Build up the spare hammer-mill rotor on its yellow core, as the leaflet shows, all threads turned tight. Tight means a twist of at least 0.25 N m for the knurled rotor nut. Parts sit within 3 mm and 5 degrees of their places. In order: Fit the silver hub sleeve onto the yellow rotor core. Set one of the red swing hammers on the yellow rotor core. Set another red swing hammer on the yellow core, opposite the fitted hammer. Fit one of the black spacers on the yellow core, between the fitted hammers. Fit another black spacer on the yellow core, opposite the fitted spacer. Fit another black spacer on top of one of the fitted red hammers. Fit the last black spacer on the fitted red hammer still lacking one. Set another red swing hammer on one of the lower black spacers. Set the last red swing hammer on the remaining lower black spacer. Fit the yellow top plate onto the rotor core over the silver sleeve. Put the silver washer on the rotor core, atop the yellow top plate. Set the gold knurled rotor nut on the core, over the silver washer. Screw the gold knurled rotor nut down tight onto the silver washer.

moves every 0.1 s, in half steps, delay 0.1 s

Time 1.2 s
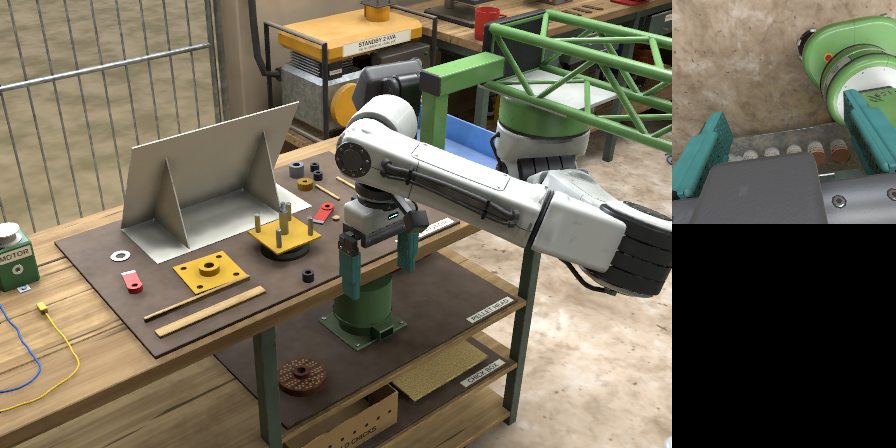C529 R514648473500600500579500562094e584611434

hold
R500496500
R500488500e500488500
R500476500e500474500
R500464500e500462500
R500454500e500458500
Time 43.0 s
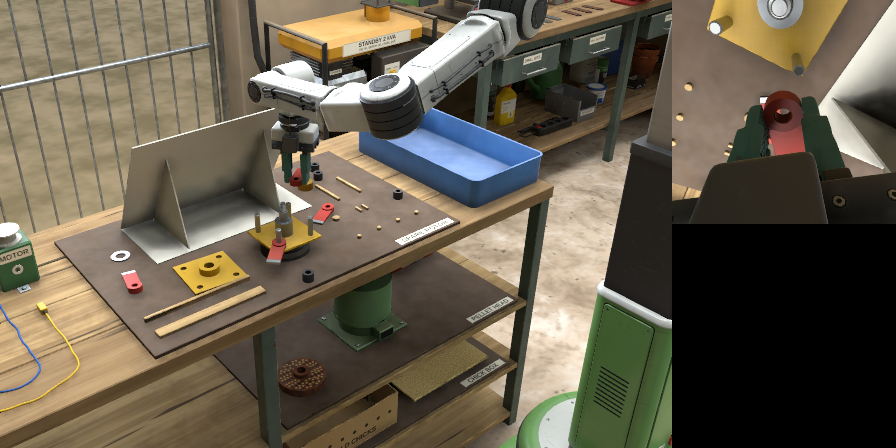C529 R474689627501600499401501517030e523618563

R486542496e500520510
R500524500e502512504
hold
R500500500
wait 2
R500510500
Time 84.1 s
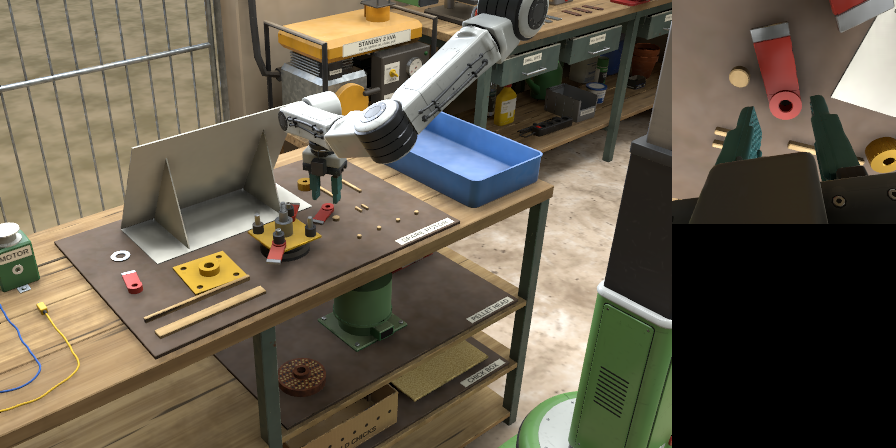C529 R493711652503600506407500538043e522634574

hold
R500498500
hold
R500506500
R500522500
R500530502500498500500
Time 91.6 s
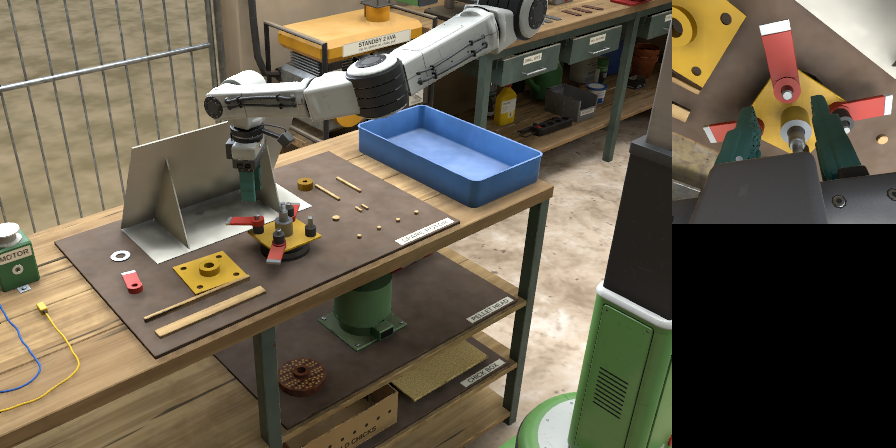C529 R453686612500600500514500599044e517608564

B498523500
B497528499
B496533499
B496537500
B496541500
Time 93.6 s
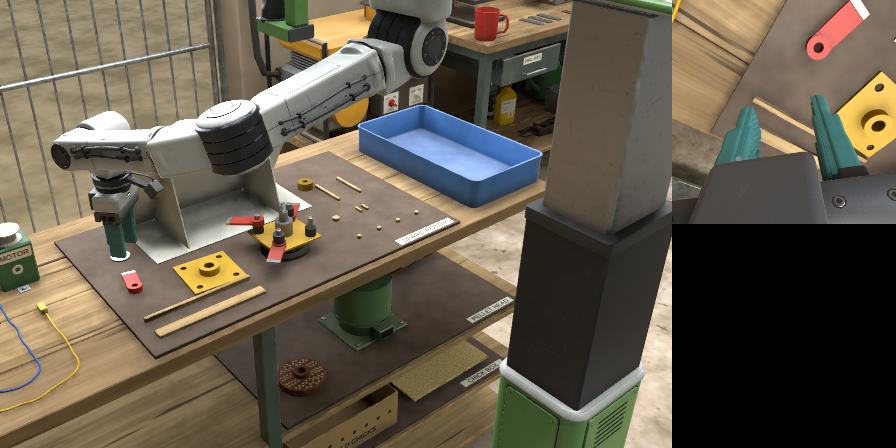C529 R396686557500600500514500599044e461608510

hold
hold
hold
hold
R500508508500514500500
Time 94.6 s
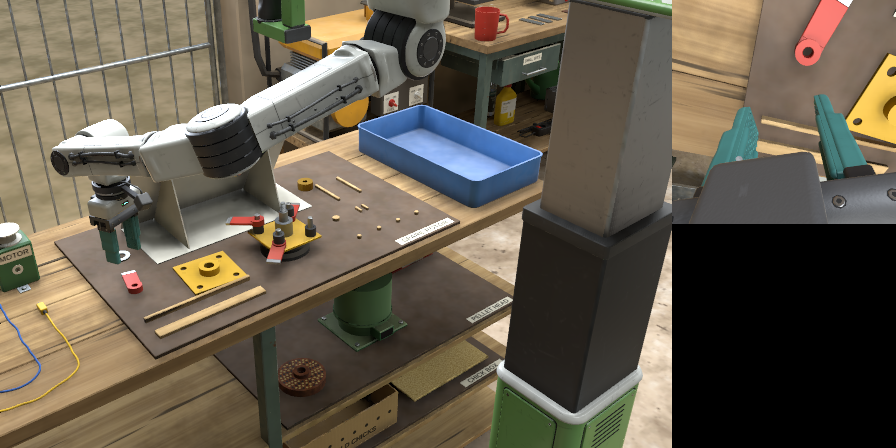C529 R395693562501600498550501587049e457611513

R495542538498568496500
R497544536498566496500
R497552530498554498500
R498562520498540498500
R500554510498522498500
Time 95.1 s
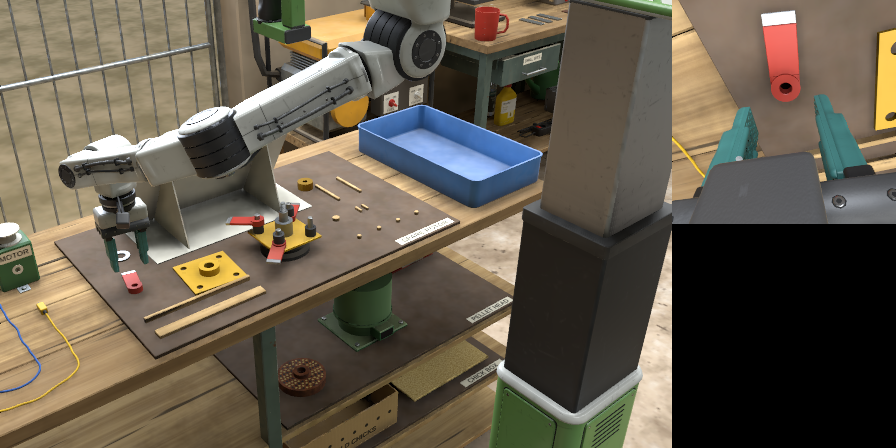C529 R394706571503600495588500548049e451616524

R500538504
hold
R500506500
hold
hold
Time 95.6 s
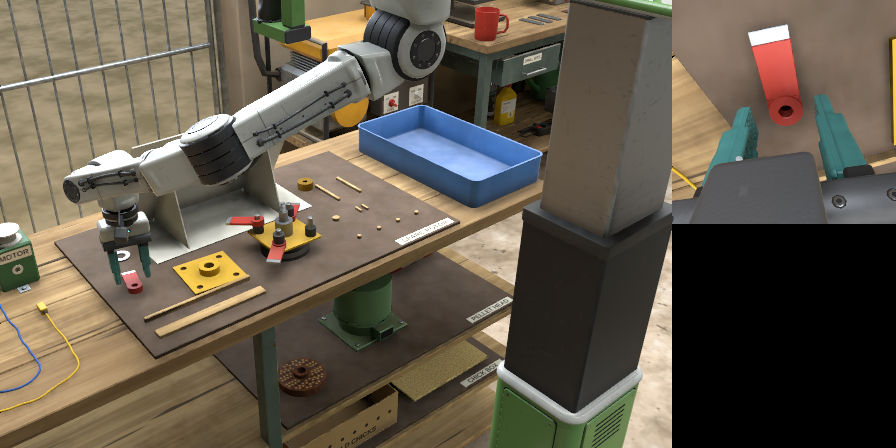C529 R394713572503600494591500542049e451621528

hold
hold
hold
R500498498
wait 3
R502514500
R502528500e500510510
R502532500
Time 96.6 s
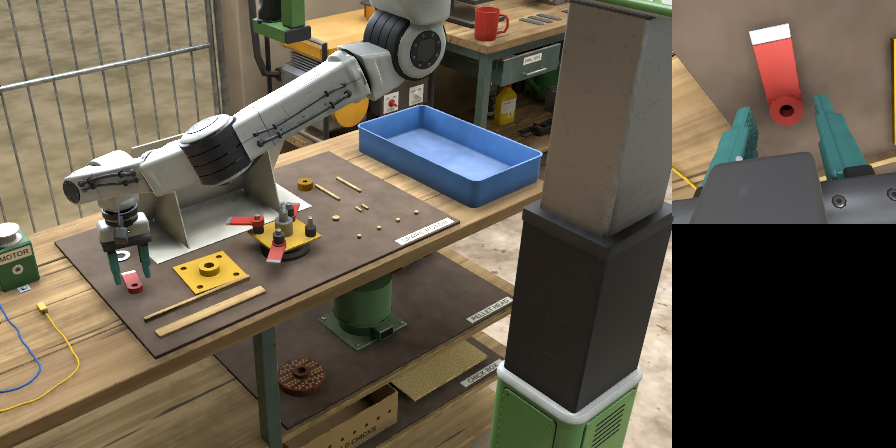C529 R394713571503600494591500542049e451621528

R502522498
R502512498
hold
R500500500500498500500
R500500500500498500469
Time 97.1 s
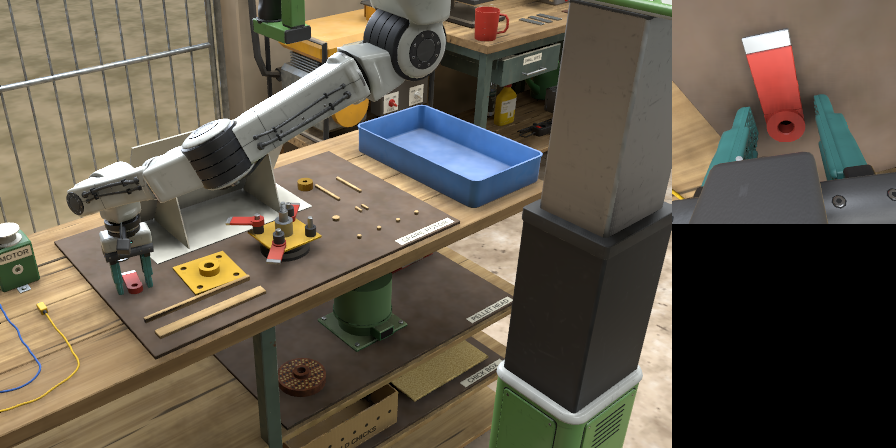C529 R394719571503600494591500542049e451624530

hold
hold
hold
hold
hold
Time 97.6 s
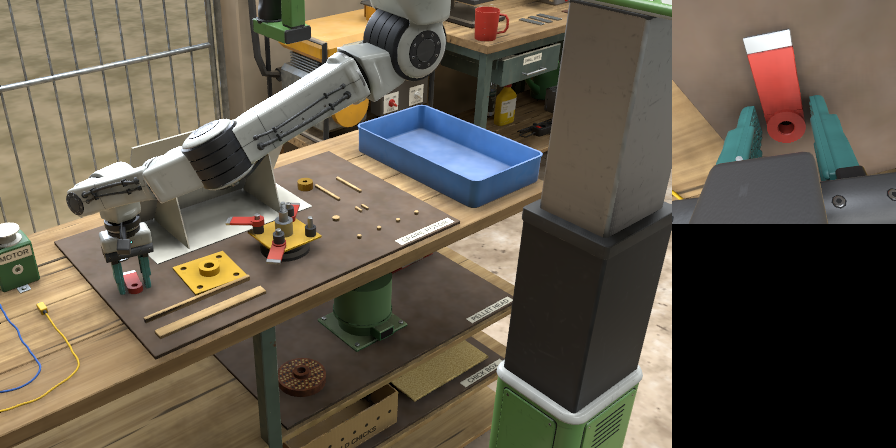C529 R394719571503600494590500543038e451624530

hold
hold
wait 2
R502476500
R502452500500502500500
R508424500502506500500
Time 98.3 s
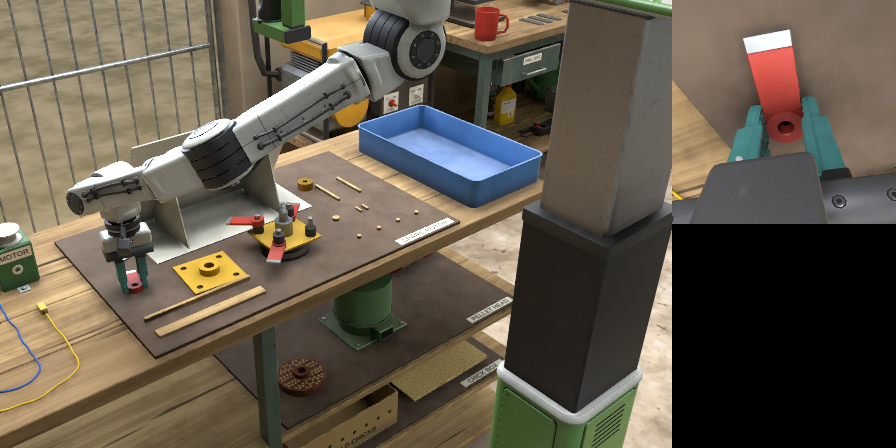C529 R394716571503600494590500543030e451621528

R522410498502514500500e503446456
R550412499502530498500e513438442
R578426500502546498500
R596444508502556496500
R602454518502562496500
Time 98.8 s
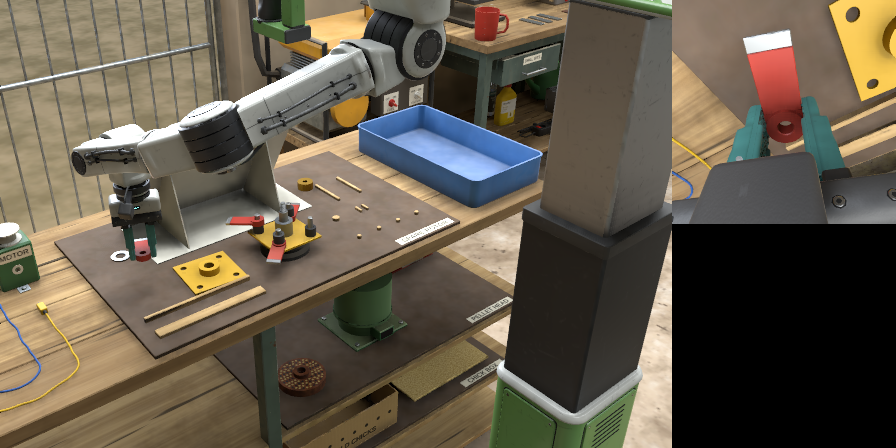C529 R404697571502600495597500523030e454610516

R601466532504566496500
R601472540504568496500e506474486
R601478548502570496500e498478496
R601480552502570498500e492480504
R601484552504570498500e488488514
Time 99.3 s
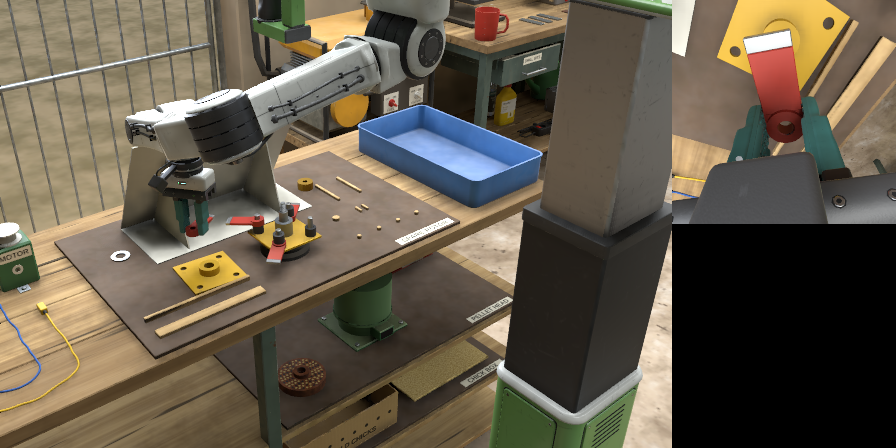C529 R430688579501600496594497465030e458603509

R601484552504568498500e482486522
R601488552502568498500
R601490552502568498500
R601494552502568498500e471518545
R601494552502568498500e473536553
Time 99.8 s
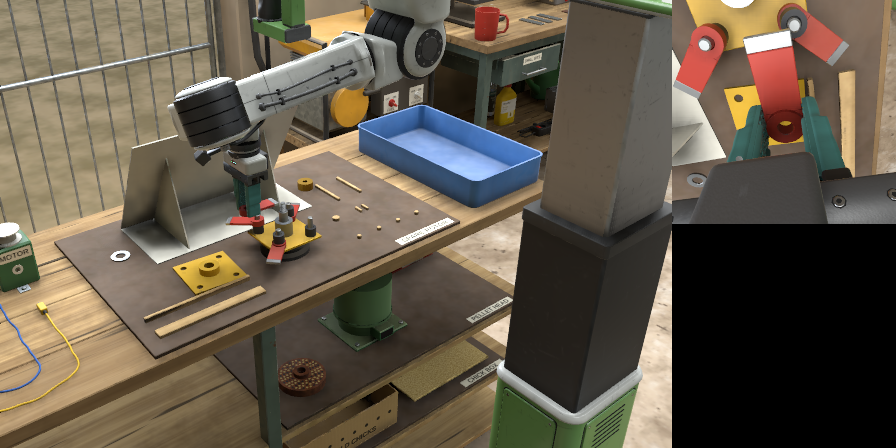C529 R456685593500600498555498417030e452600516

R601498552502570500500e469538569
R597504550502568500500e462526585
R583524544502556500500
R565542533502544498500
R538546519502526498500
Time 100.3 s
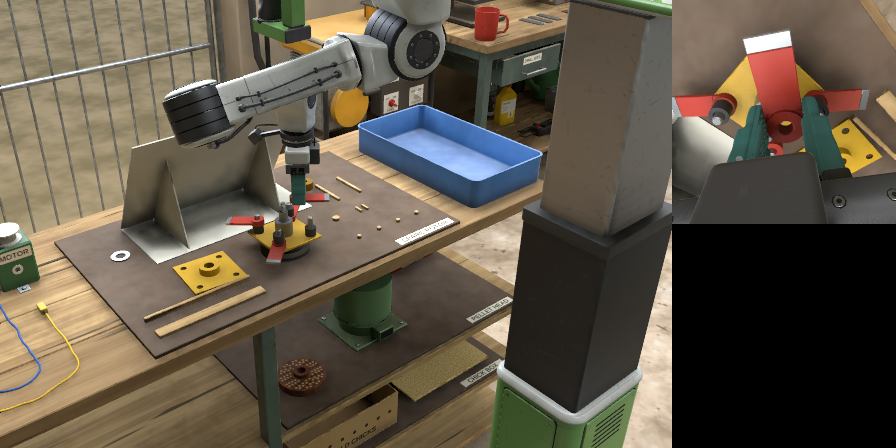C529 R481687606499600499499499400030e444608535

R514540506500510500500
R502522500
hold
hold
R500510502502498500500
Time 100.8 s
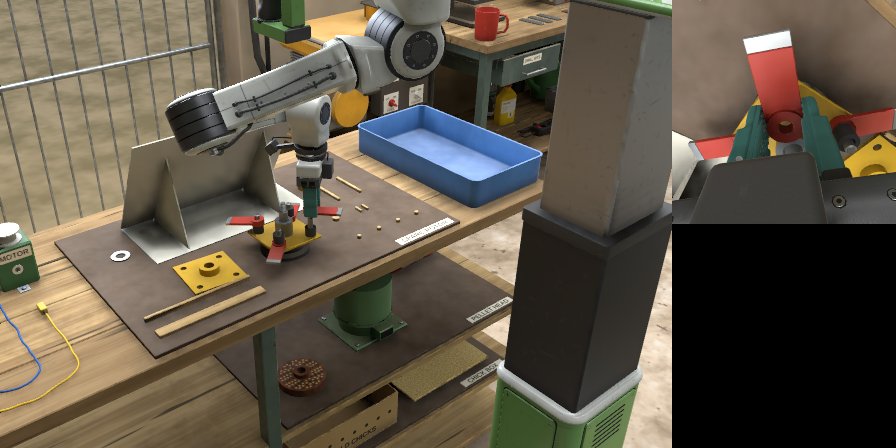C529 R486695608500600500487500401030e443614541

R500522502
R500530502
R500530500
R500528500
R502522500
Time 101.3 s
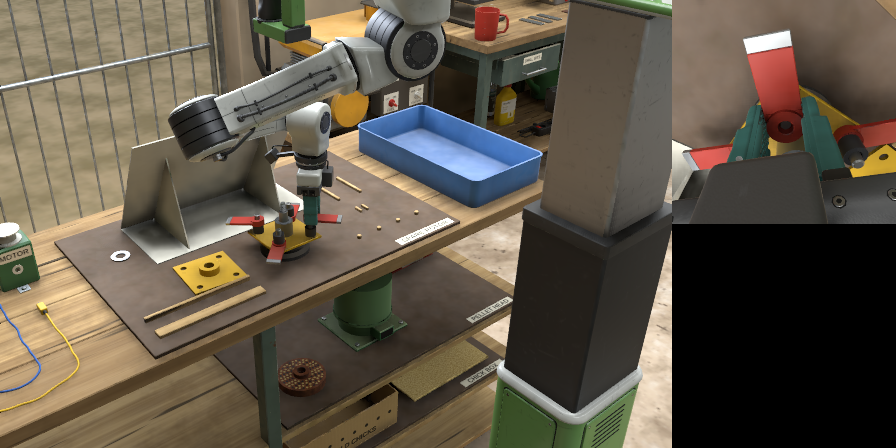C529 R486701608499600500488500401030e444617541

R500512500
hold
hold
hold
R502500498500500500514
hold
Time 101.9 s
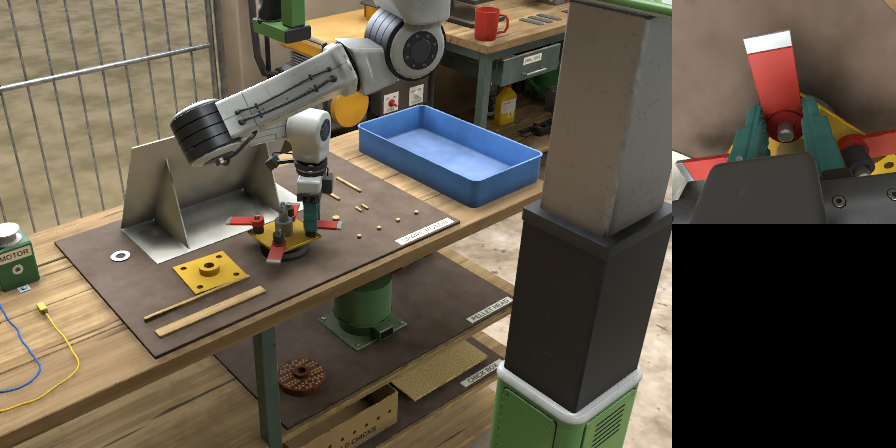C529 R486704608500600501488500401030e445619541

hold
R500498500
hold
hold
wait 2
R500480500500498500506
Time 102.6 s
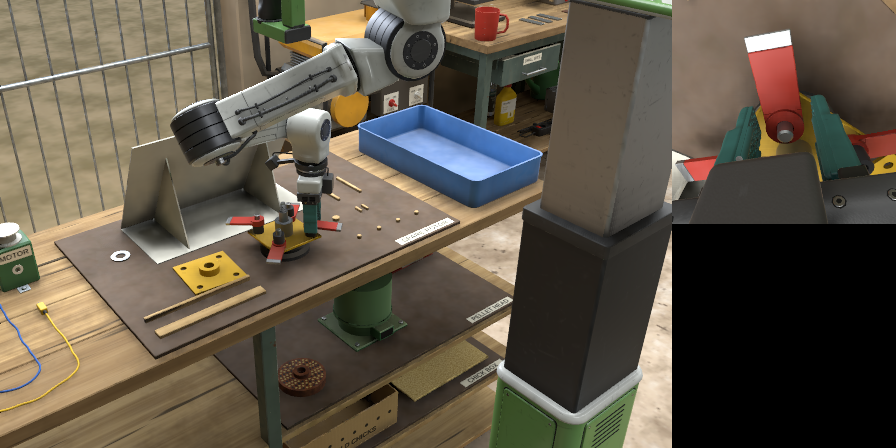C529 R486704608500600500488500401044e445619541

R500456500500498500517
R494432498500496500500
R484420492500488500518
R454434479500468500500e509458442
R425460468500448500500
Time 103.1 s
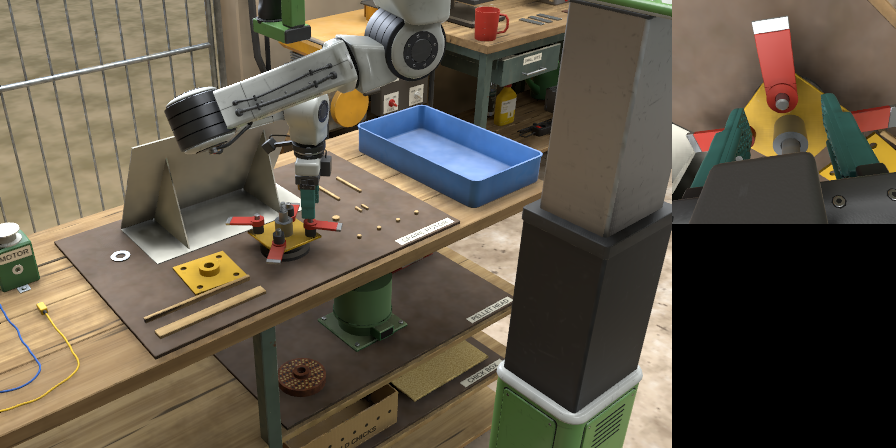C529 R484691608499600501492501400064e443612539

R407486460500438498500
R403498458500434498500
R401506458500432500500
R401510460500432500500
R405518460500434500500
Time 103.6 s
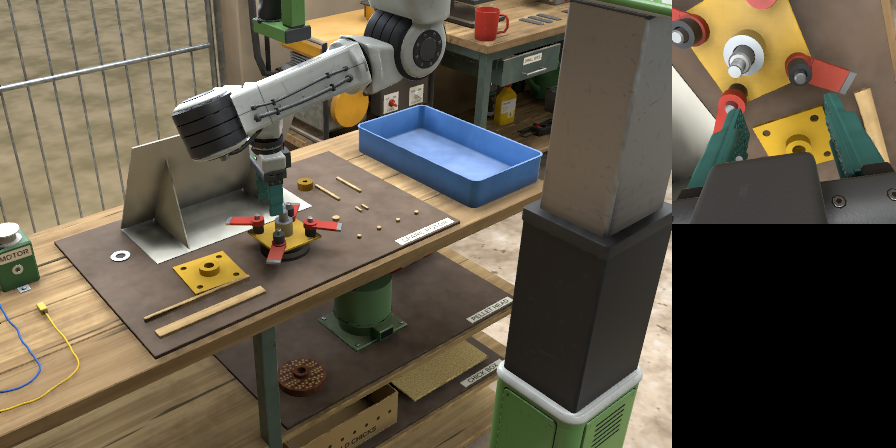C529 R461687598500600500545500410064e452607518

R407526460500436500500
R409536460498438500500
R415546462498442500500
R435558471500454502500
R456564481500468502500
